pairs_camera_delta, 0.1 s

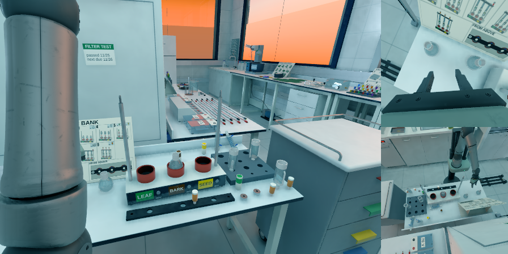R -446 175 684, -24 79 56, 71 -25 66, 53. Base. Camera 569, 1 -93 -36

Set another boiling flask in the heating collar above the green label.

position x=-53 y=+2 z=+8 rotation rx=+0.2 ry=+2.0 rz=+1.3
